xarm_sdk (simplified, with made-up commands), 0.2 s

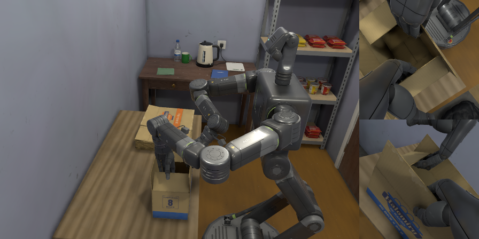R 341 129 194, 0 1 -100, 95 33 0, 0, tips 18 50 122, 20 64 123, 4 57 126, -12 55 120, -27 61 109. L 434 258 233, -15 66 -73, 9 75 66, 80, tips 15 1 124, 21 -94 125, 4 -95 125, -13 -95 122, -27 -95 107. Base. Camera 344 1174 1042, 5 -86 -51, -100 -8 3
right.set_servo_cartesian([341.2, 128.7, 193.7, 179.9, -0.4, 109.1])
right.set_gripper_position(0)
right.move_thumb(17.6, 50.3, 121.8)
right.move_index(20.1, 64.3, 123.2)
right.move_middle(4.4, 57.3, 126.2)
right.move_ring(-12.1, 54.6, 119.9)
right.move_little(-27.3, 61.1, 109.1)
left.set_servo_cartesian([433.7, 257.5, 232.6, 138.2, -9.8, -178.3])
left.set_gripper_position(710)
left.move_thumb(14.7, 0.9, 124.0)
left.move_index(20.5, -93.8, 125.5)
left.move_middle(4.2, -94.6, 125.1)
left.move_ring(-12.5, -94.6, 121.7)
left.move_little(-27.4, -95.0, 107.0)
base.move(0.0, 0.0, 0.0)

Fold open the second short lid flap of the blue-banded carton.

right.set_servo_cartesian([341.8, 128.7, 192.9, 180.0, -0.4, 108.7])
right.move_thumb(14.6, 78.3, 103.8)
right.move_index(21.1, 56.3, 121.2)
right.move_middle(5.4, 32.3, 110.2)
right.move_ring(-12.0, 54.6, 119.5)
right.move_little(-27.4, 61.0, 109.2)
left.set_servo_cartesian([432.6, 294.7, 256.3, 138.1, -10.0, -178.2])
left.set_gripper_position(705)
left.move_thumb(14.8, 0.9, 124.1)
left.move_index(20.6, -92.6, 125.6)
left.move_middle(4.2, -94.4, 125.1)
left.move_ring(-12.5, -95.2, 121.6)
left.move_little(-27.7, -95.8, 106.6)
base.move(0.0, 0.1, 0.0)
